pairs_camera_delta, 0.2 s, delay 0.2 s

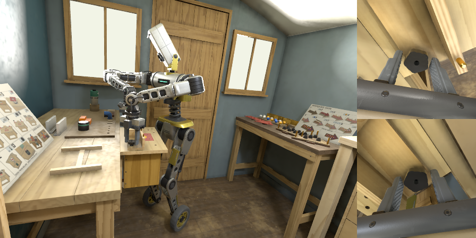R -320 31 1111, -9 97 24, -99 -12 10, 47. L -230 109 847, -10 96 25, 92 19 -35, 47. Base. Camera 1251, 10 -96 -25

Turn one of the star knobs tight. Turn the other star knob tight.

R: position x=+0 y=+1 z=+0 rotation rx=+3.4 ry=-33.5 rz=-8.5 | L: position x=+0 y=-1 z=+0 rotation rx=+1.7 ry=-16.6 rz=-4.3 | base forward=+0 left=+0 turn_left=+0.0
